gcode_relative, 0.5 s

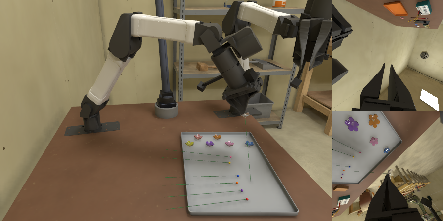R 309 161 140, 21 55 -81, -70 66 27, 1. L 426 238 302, 71 -70 -6, 71 71 3, 15. Camera 881 -198 449, -88 20 -43, 22 98 0

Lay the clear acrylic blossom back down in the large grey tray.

T1 G91 G1 X-34.7 Y13.7 Z-46.2 A-14.3 B-11.4 C7.1 S0.0
